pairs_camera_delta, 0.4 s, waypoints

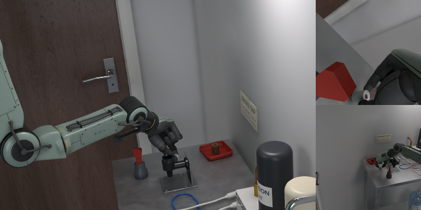R 53 161 1620, 54 80 27, 15 -40 91, 7, tips 19 37 148, 21 74 150, 8 52 81, -14 49 72. Camera 821, -12 -91 -39

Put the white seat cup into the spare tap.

position x=-8 y=-48 z=-26 rotation rx=+0.3 ry=+0.1 rz=-0.4 grip=-7 thumb thumb_x=+1 thumb_y=+12 thumb_z=-3 index index_x=+2 index_y=-10 index_z=-3 middle middle_x=+0 middle_y=+0 middle_z=-4 ring ring_x=+0 ring_y=+1 ring_z=-4
